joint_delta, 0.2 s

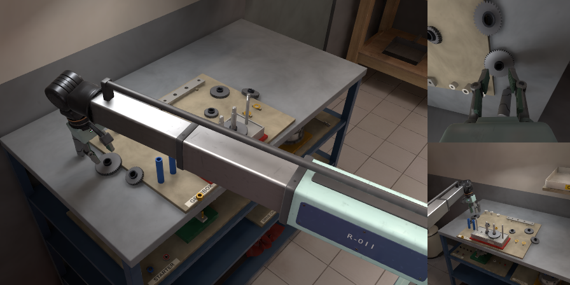R joints -12 91 205 205 -12 -94 10, 898 134 63, -1 -22 -98, -2 97 -22, 39. Torso joints 614. Base. Camera 125 540 826, 50 -56 -66, -73 -68 1

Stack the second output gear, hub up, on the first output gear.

R500499500500501501500500 B500500500
